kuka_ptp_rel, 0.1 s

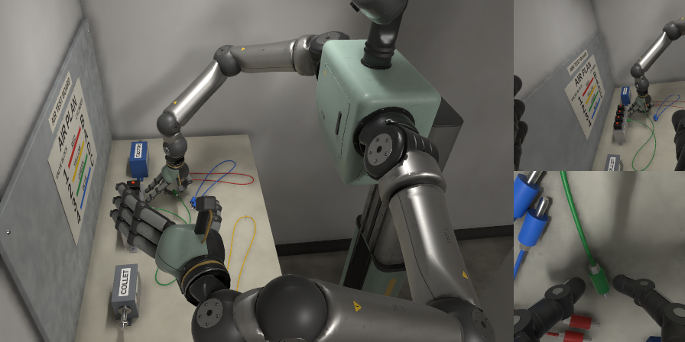R joints 71 40 -103 80 -66 -21 114, 540 -325 911, 6 -20 -98, 96 27 1, 23, tips 0 -21 145, 23 102 129, 0 19 146, -23 97 134. L joints 27 79 2 93 -59 62 130, 511 359 1484, 28 -96 -10, -91 -23 -34, 126, tips 0 76 145, 23 -74 147, 0 -74 147, -23 -74 147. Torso joints 938. Base. Camera 472 839 1939, -15 -76 -63, -99 15 5

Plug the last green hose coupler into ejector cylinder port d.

R: PTP_REL {A1 -0.23, A2 -0.43, A3 -0.15, A4 -0.37, A5 0.10, A6 -0.45, A7 0.05}
R: GRIP(23.1)
R: SET_ring({ring_x 0.0, ring_y -0.3, ring_z 1.1})
